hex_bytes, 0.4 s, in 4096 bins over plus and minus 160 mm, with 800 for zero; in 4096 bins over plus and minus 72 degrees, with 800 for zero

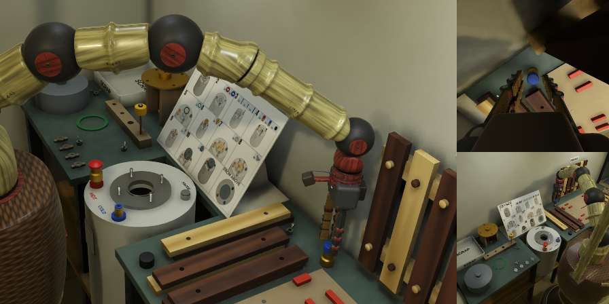R 304 913 1086, -1 100 0, 1 0 -100, 46. Base. Camera 986, 4 54 84, 100 -7 0

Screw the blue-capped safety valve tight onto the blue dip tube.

7FE7FE8AF800800800A77800800800
